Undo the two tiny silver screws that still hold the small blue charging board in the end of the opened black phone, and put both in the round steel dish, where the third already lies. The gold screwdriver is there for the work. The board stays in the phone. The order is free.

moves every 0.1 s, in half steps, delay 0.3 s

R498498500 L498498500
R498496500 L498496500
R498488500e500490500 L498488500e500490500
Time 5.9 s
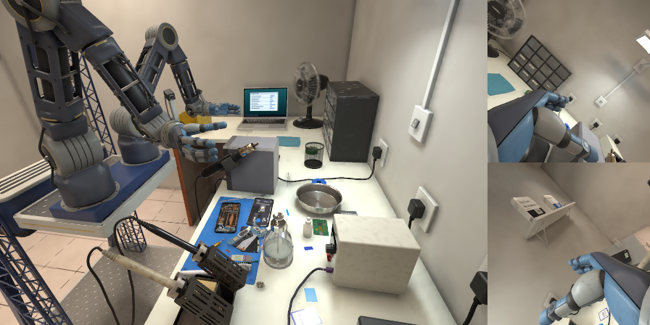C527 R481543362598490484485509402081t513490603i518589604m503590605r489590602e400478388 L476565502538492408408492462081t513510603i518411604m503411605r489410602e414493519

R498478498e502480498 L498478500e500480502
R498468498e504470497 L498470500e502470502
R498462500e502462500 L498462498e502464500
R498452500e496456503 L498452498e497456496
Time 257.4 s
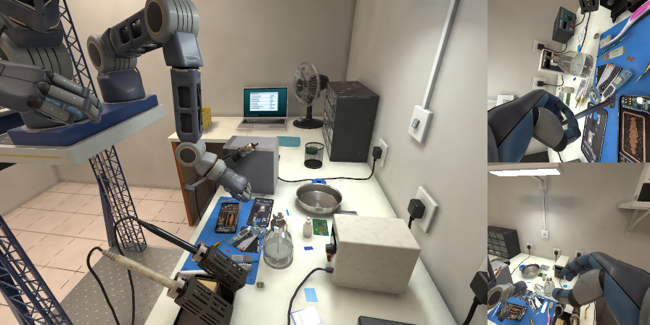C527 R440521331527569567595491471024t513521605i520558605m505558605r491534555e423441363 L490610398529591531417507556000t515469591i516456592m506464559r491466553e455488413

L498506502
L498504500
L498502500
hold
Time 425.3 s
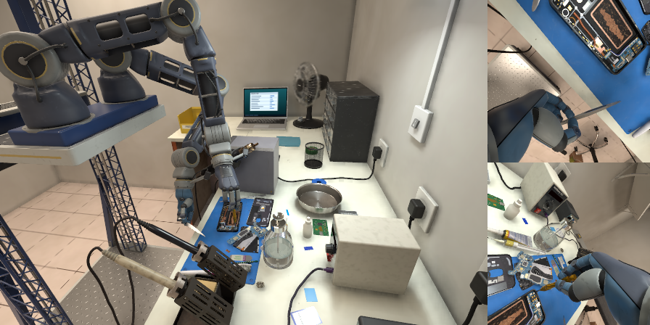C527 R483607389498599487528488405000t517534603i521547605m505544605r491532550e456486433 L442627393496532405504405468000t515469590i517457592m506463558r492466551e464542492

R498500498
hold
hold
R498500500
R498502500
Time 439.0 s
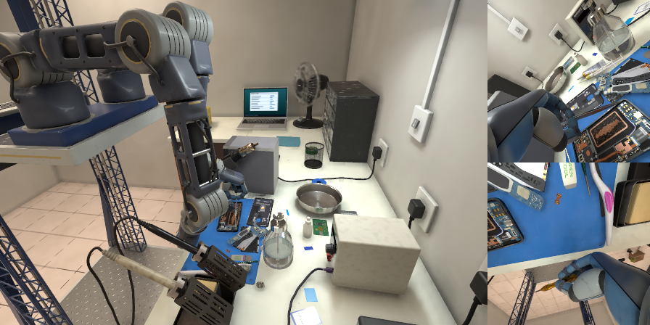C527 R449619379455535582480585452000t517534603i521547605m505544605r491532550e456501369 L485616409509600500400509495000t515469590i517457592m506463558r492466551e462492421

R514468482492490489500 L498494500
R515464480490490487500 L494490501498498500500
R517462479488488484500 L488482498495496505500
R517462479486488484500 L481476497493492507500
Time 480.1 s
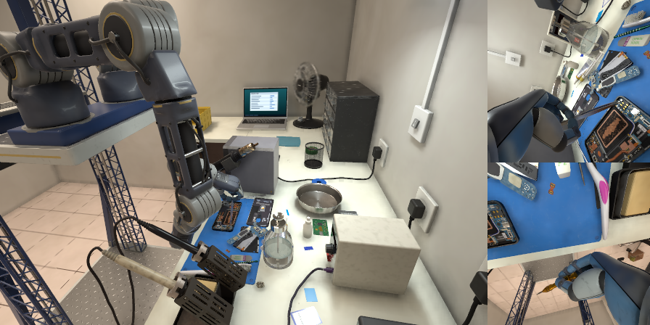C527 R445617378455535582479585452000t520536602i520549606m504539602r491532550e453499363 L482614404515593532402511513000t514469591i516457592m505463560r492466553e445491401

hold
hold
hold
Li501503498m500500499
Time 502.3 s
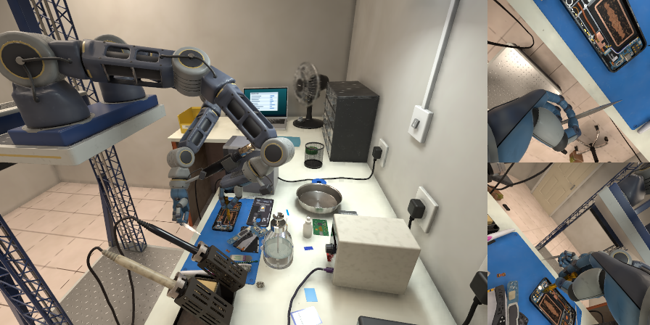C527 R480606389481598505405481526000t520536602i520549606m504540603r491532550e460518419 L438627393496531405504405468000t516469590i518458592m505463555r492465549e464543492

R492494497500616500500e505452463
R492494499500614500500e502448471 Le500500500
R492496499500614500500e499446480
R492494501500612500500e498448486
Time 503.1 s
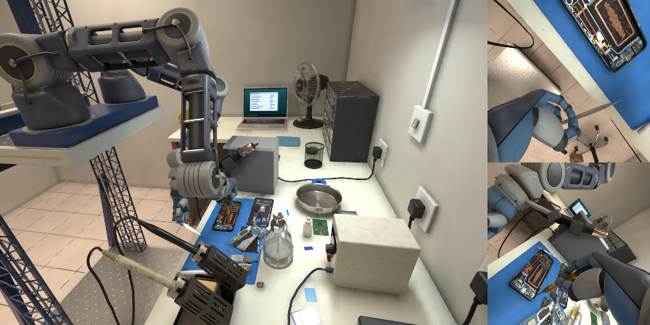C527 R478604388508598518540481590000t520536602i520549606m504540603r491532550e462498402 L439627393496531405504405468000t516469590i518458592m505463555r492465549e464543492

R498498500500500500500
R498500500
R500498500500504500500
R500496498500510500500
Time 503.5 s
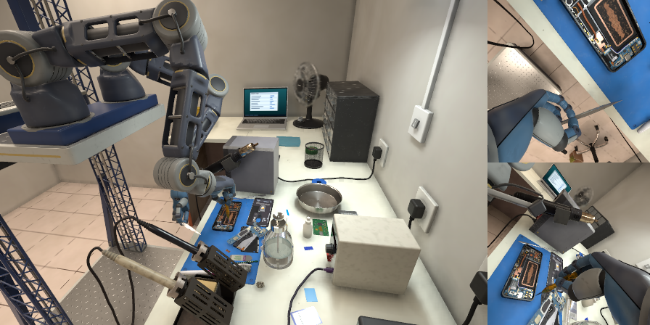C527 R478604388513598515563480575000t520536602i520549606m504540603r491532550e462495402 L438627393496531405504405468000t516469590i518458592m505463555r492465549e464543492

R500494498500516500500
R498496498500518500500
R498496498500520500500
R500494498500522500500
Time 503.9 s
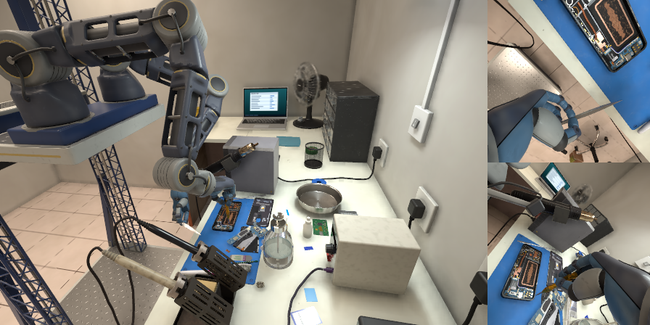C527 R478604388513598514566481573000t520536602i520549606m504540603r491532550e462494401 L438627393496531405504405468000t516469590i518458592m505463555r492465549e464543492

R500494498500526500500
R500492498500528498500e497492510
R499492496500528500500e497492510
R499492496500530500500
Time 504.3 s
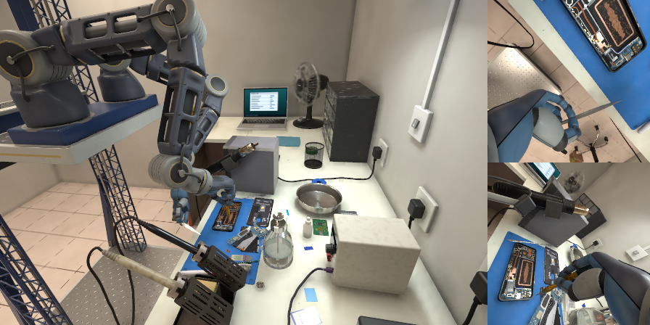C527 R478603388515598512576481562000t520536602i520549606m504540603r491532550e462492401 L438627393496531405504405468000t516469590i518458592m505463555r492465549e464543492

R501490496500534500500
R501490496500534500500
R501488496500536500500
R499488496500538500500
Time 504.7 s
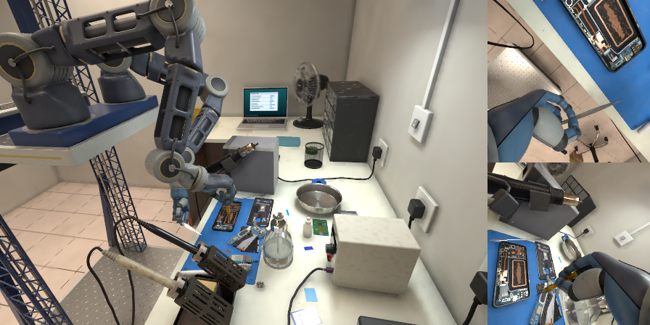C527 R479602387517598509588481544000t520536602i520549606m504540603r491532550e461489403 L439626393496531405504405468000t516469590i518458592m505463555r492465549e464543492

R499488494500538500500
R501484492498540500500
R501482492498542500500e494478527
R501482492500542500500e494478529
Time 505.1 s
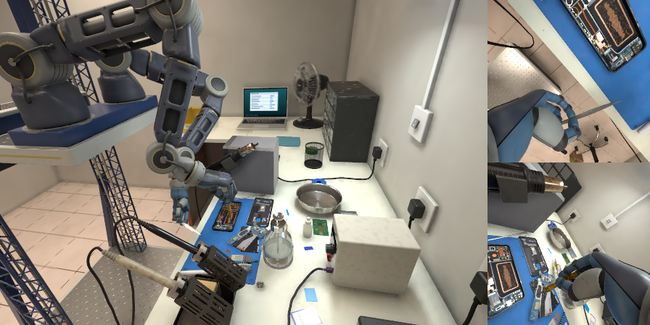C527 R479600385519598504596481519000t520536602i520549606m504540603r491532550e460485404 L438627393496531405504405468000t516469590i518458592m505463555r492465549e464543492

R503480490500542500500
R502476488500542500500 L498498500
R499474482500544502500 L500488502502502498500
R494474475503544506500 L504476501504504497500
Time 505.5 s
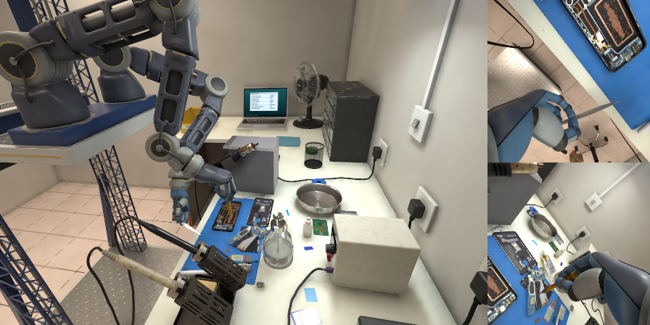C527 R480596383519598497597481484000t520536602i520549606m504540603r491532550e459479410 L438627393496531405504405468000t516469590i518458592m505463555r492465549e464543492

R487474467508540513500 L511466505507512493500
R480476460513536520500 L517460508514518488500
R475478455518532526500 L523462509520524485500
R471482452520528529500 L527468508522528483500
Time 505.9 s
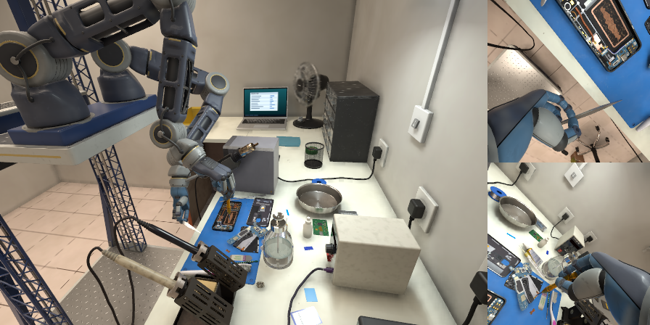C527 R479591378514599494587485454000t520536602i520549606m504540603r491532550e455470411 L439623393494533406502406467000t516469590i518458592m505463555r492465549e467537490

R467488456523524531500 L530470510523532480500
R466496462523522531500 L530472512527536480500
R467504470523522531500 L532474512531538477500
R471510480523522531500 L536476511531540475500t501495497
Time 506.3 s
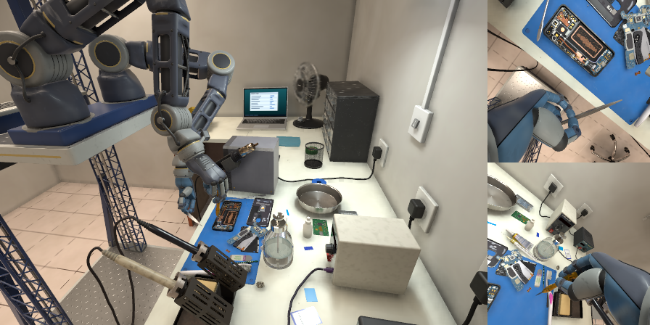C527 R474588370497600504577505436000t520536602i520549606m504540603r491532550e452461402 L444617396483546413486411456000t516469590i518458592m505463555r492465549e474520479

R470516486522522529500 L538478511533542475500i499505497m500499499r500499499
R471522492522520529500 L538478511534542473500
R473524498522520529500 L538478509534544473500t501496498e442428381
R474526504522520527500 L538480509534544473500t501494497m500500499
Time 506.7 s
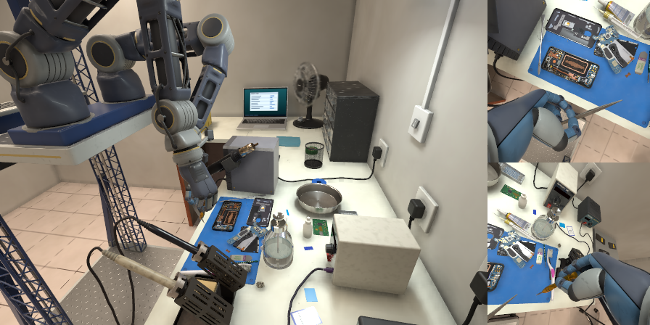C527 R466589364474593526558536427000t520536602i520549606m504540603r491532550e448458386 L452612399469569435455429446000t516469590i518458592m505463555r492465549e473489448

R475530508522520527500 L540482508534544473500t501495498i501504498r500500499
R475532508520520525500 L539484506534544473500t501494497i501505497
R475532512520518525500 L537488507534544473500
R476534514520518523500 L535490505534542473500t501493497i501506496m500500499
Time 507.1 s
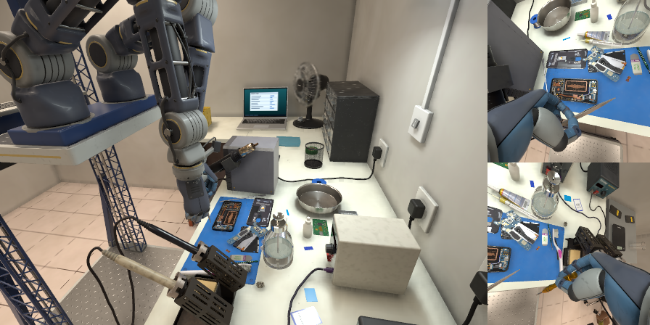C527 R460594364461580546536559428000t520536602i520549606m504540603r491532550e449465376 L460609402469589466425455451000t516469590i516458592m506462554r492464548e460476424

R476534516517516522500 L535492503532540473500t501492496i502507495
R474534518515516522500 L533496501531538475500t501491496i502508495
R474536518515514520500 L531500502529536478500e473524464
R477536520515514518500 L528502500527534478500t501492496i502507495
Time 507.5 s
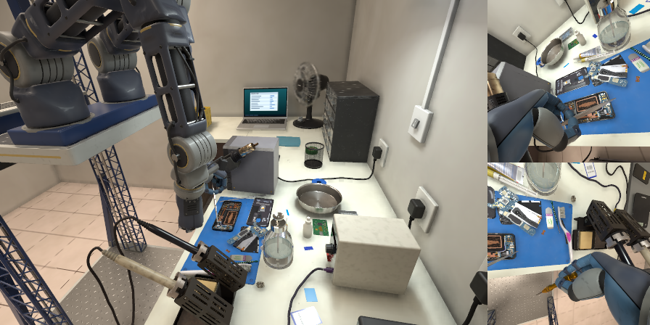C527 R455601367455564562514574434000t520536602i520549606m504540603r491532550e452476370 L469606404482598498406482471000t516469590i516458592m506462553r492464547e448476409

R479534521515514518500 L526506500523532480500t500495497i501505497e484532474
R479532523512512516500 L524510499520528483500t501496498i501504498m500500501e491534481
R479532523510510513500 L521516495516522486500r500500501e496536486
R481528521510508511500 L518518495514516488500i501504497e503536493
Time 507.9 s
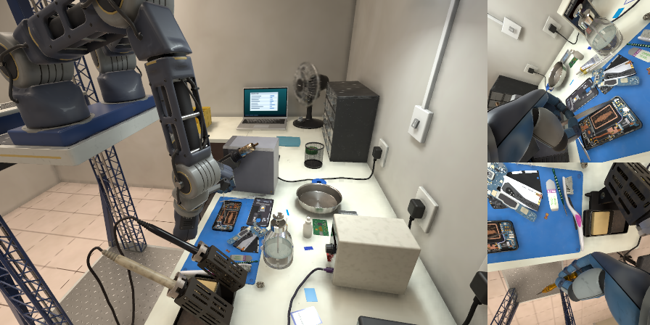C527 R450609372454549574495582443000t520536602i520549606m504540603r491532550e453487366 L477607405501598522400502496000t516469590i516458592m506462553r492464547e442481402

R484522518508506511500 L512514496509510493500t500496498m500500501
R488518514505506507500 L504510497
R491510509503504504500 L500504498
hold
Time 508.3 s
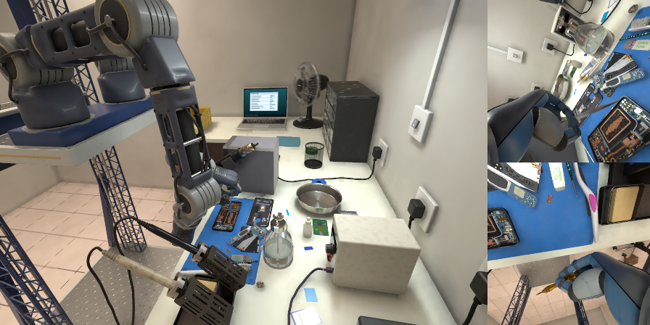C527 R446615376455539580484585449000t520536602i520549606m504540603r491532550e453495364 L482610404514594532401511511000t516469590i516458592m506462553r492464548e442487400

hold
hold
Li500503498m500500501r500501501
L498500502t500497499m500501502
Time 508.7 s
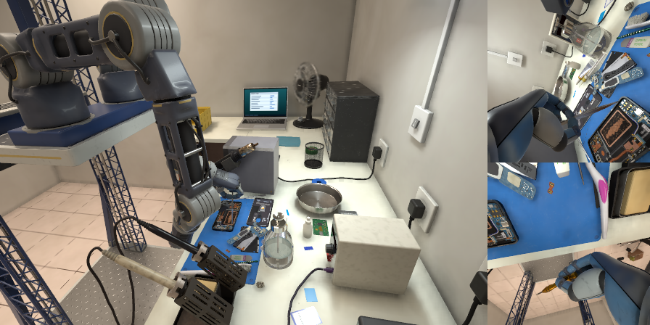C527 R445617378455535582479585452000t520536602i520549606m504540603r491532550e453498363 L483611404515593533401511513000t515469590i516458592m506462554r492464548e442489400

Lr500501502
Lt501497499m500500502
hold
Li501503499r500500501
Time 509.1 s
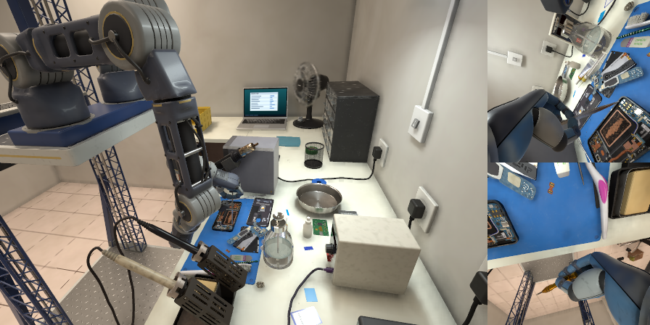C527 R445617378455536582479585452000t520536602i520549606m504540603r491532550e453498363 L482612404515593533401511513000t515469590i516458592m506463555r492465549e442489400

Lt500498499i500502499m500500501
Lr500500501
Lm500500502
Lr500501501
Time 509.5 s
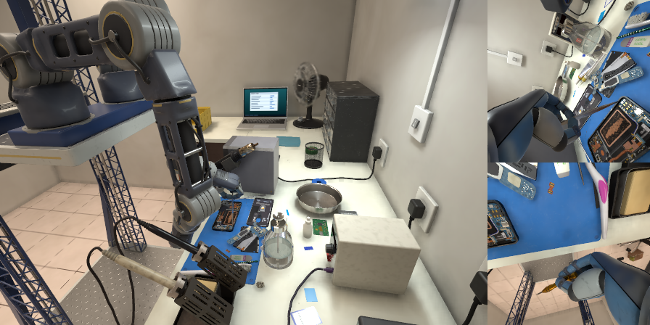C527 R445617378455536582479585452000t520536602i520549606m504540603r491532550e453498363 L483612404515593533401511513000t515469590i516457592m506463557r492465551e443489400

L500500502t500498499r500501501
Lm500500501
Lr500500501
Lm500500501r500500501
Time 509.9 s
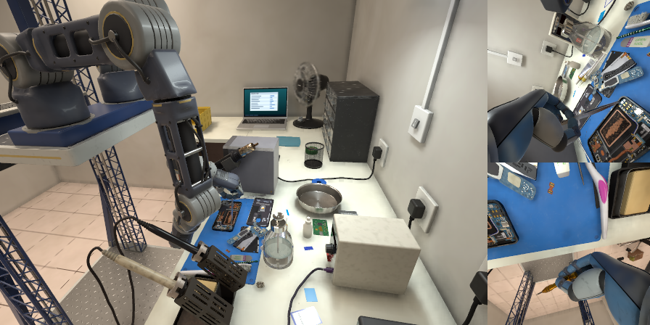C527 R445617378455536582479585452000t520536602i520549606m504540603r491532550e453498363 L483612404515593533401511513000t515469590i516457592m506463558r492466552e443490400

Lt500499500
L498500500m500500501r500500501
hold
hold
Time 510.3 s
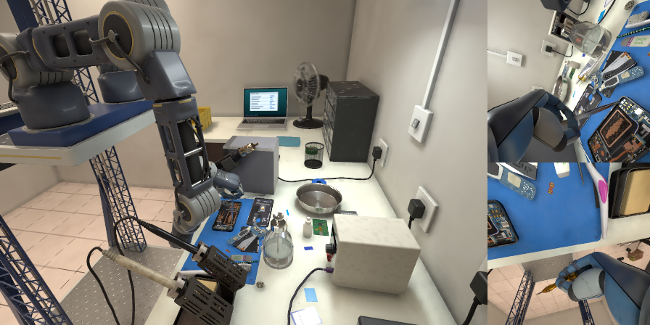C527 R445617378455536582479585452000t520536602i520549606m504540603r491532550e453498363 L483612404515593533401511513000t515469590i516457592m506463559r492466553e443490400

L498498502
hold
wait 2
L498498500
L496500499
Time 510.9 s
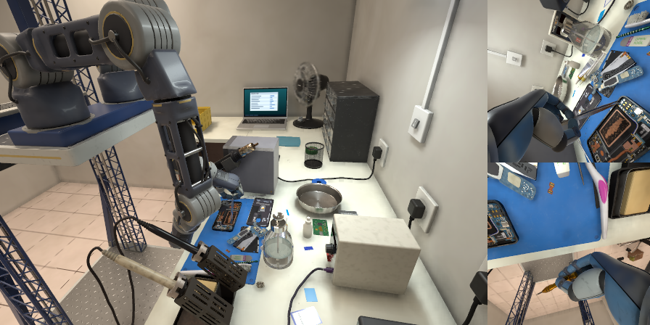C527 R445617378455536582479585452000t520536602i520549606m504540603r491532550e453498363 L483612404515593533401511513000t514470591i516457592m506463560r492466553e443490400

hold
L496500499
hold
hold
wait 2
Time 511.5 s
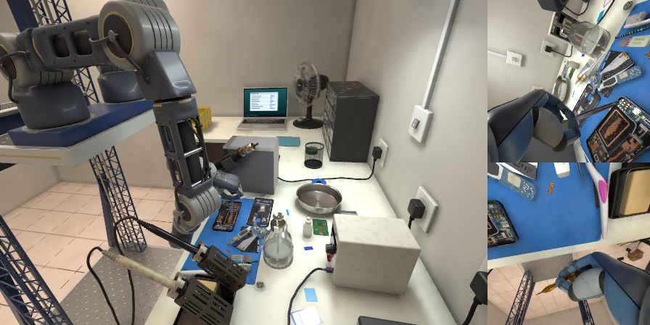C527 R445617378455536582479585452000t520536602i520549606m504540603r491532550e453498363 L482612404515593533401511513000t514470591i516457592m506463560r492466553e442490399

L496500501
hold
L498500500
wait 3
L498498500
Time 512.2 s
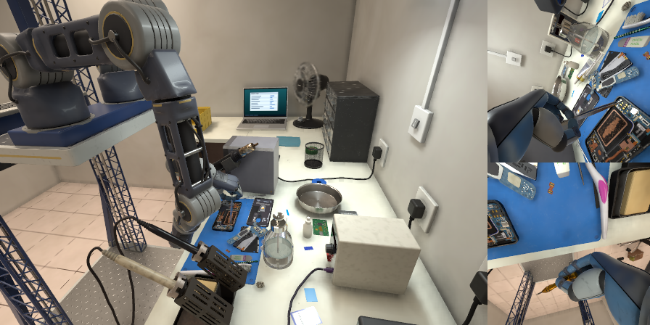C527 R445617378455536582479585452000t520536602i520549606m504540603r491532550e453498363 L482613404515593533401511513000t514470591i516457592m506463560r492466553e442491399

hold
hold
L498498498
hold
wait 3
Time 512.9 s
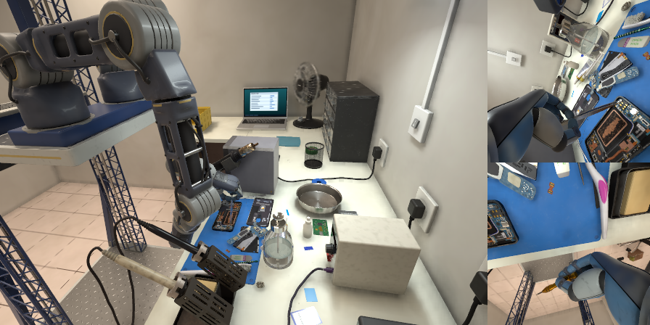C527 R445617378455536582479585452000t520536602i520549606m504540603r491532550e453498363 L482613403515593533401511513000t514470591i516457592m506463560r492466553e442491399

L498498500
hold
hold
hold
hold
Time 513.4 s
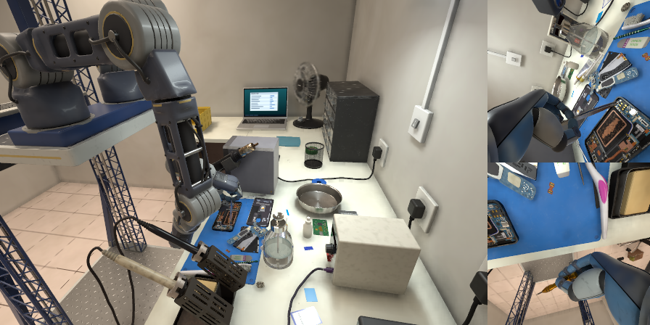C527 R445617378455536582479585452000t520536602i520549606m504540603r491532550e453498363 L482613403515593533401511513000t514470591i516457592m506463560r492466553e442491399

L500498500
hold
hold
hold
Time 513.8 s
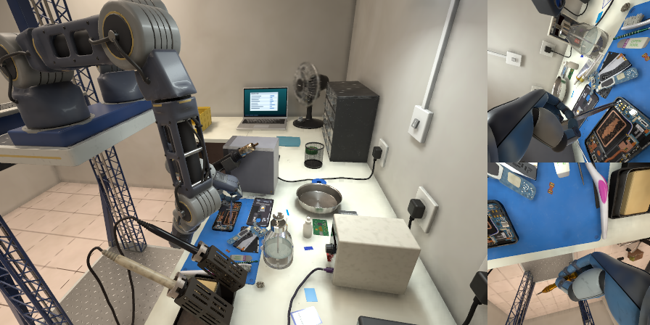C527 R445617378455536582479585452000t520536602i520549606m504540603r491532550e453498363 L482613403515593533401511513000t514470591i516457592m506463560r492466553e442491399

hold
hold
hold
hold
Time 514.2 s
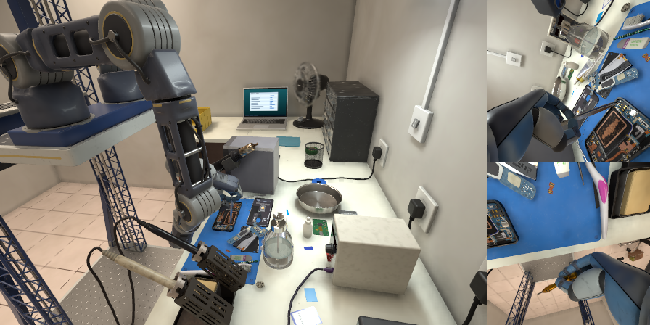C527 R445617378455536582479585452000t520536602i520549606m504540603r491532550e453498363 L482613403515593533401511513000t514470591i516457592m506463560r492466553e442491399

Lt501497498
hold
Lr500500499
Lm500500499
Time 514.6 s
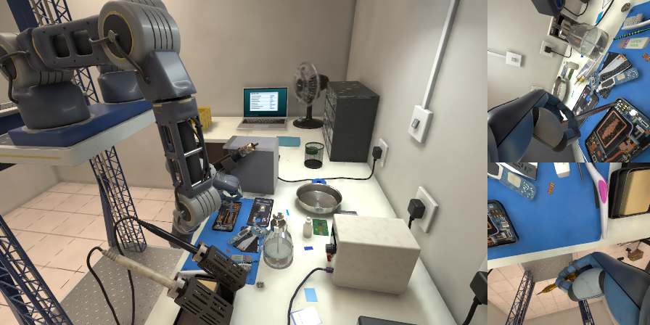C527 R445617378455536582479585452000t520536602i520549606m504540603r491532550e453498363 L482613403515593533401511513000t514470591i516457592m506463560r492466553e442491399

hold
hold
L498498502
L499498504
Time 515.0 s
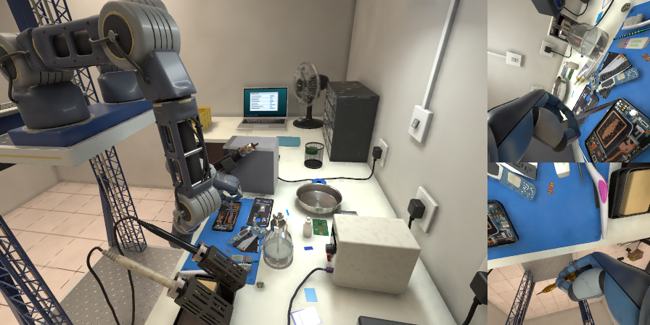C527 R445617378455536582479585452000t520536602i520549606m504540603r491532550e453498363 L482613403515593533401511513000t515469590i516457592m506463559r492466553e442491399

L499496504
L499496504
hold
L499498504
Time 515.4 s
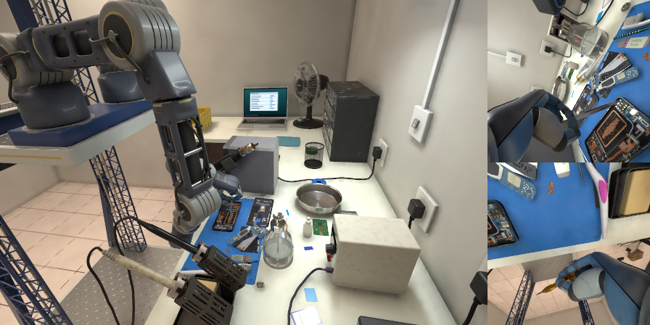C527 R445617378455536582479585452000t520536602i520549606m504540603r491532550e453498363 L482613403515593533401511513000t515469590i516457592m506463559r492466552e442491399

hold
hold
hold
Lt500498499
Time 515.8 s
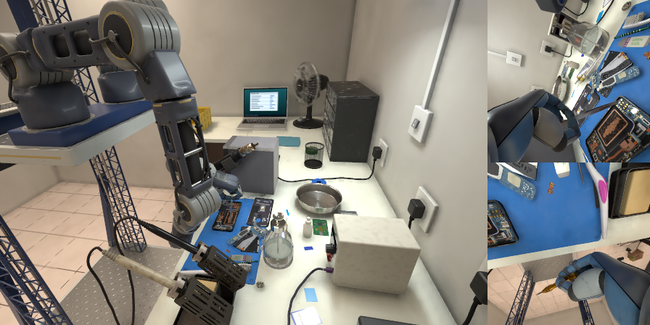C527 R445617378455536582479585452000t520536602i520549606m504540603r491532550e453498363 L482613404515593533401511513000t515469590i516457592m506463559r492466552e442490399

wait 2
Lm499500501
hold
Lt500499500r500500501
Lm500500501
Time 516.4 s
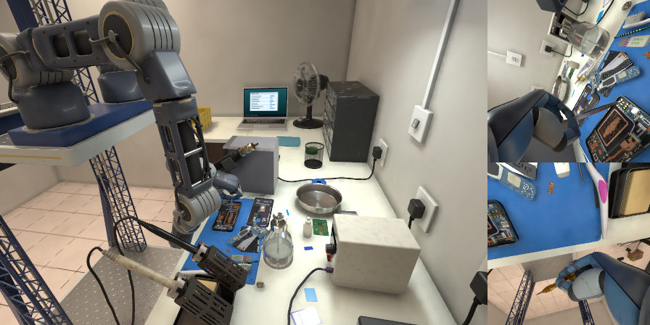C527 R445617378455536582479585452000t520536602i520549606m504540603r491532550e453498363 L482613404515593533401511513000t515469590i516457592m506463559r492466552e442490399

L498498500
hold
hold
L498498502t501498499
